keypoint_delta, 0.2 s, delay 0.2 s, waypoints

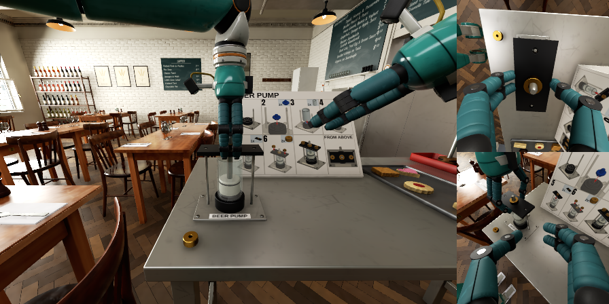R 151 26 260, -54 60 59, 73 0 68, 33, tips 0 -26 145, 12 24 146, -12 25 147. L 4 90 332, 1 100 -1, -1 1 100, 53, tips 0 35 145, 12 -34 146, -12 -34 146. Base. Head 0 17. Camera 234, 0 30 96, 100 0 0

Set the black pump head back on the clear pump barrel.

R500500500497500497503500503t500500500i500500500m500500500 L500508500500500485500500515t500483496i500514497m500514497 B500500500
